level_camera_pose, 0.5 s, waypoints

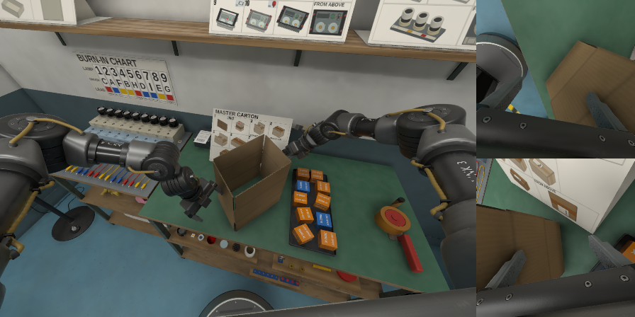R 212 594 560, -52 84 14, 77 39 50, 109. L -105 595 319, 29 94 15, 59 -30 75, 109. Base. Head -5 47. Camera 760, 0 73 69, 100 0 0
R553648390448584514577539550109 L474649330529594515559470575109 B500500500 E500500

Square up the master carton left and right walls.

R550647392452588508566530569110 L472649332533594511570467563110 E499500
